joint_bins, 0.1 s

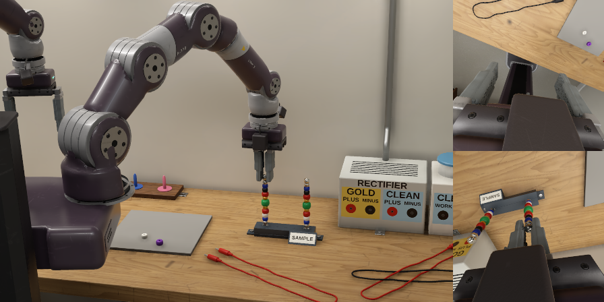R joints 41 45 15 75 0 44 156, 426 -508 154, 1 0 -100, 29 96 0, 13. L joints -33 2 25 99 0 54 33, 350 -4 316, 0 0 -100, 0 -100 0, 94. Torso joints 821. Base. Camera -1230 -461 823, 94 2 -34, 1 -100 -3

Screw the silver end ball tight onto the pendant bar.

128 128 128 128 128 128 128 76 128 128 128 128 128 128 128 255 128 128 128 128
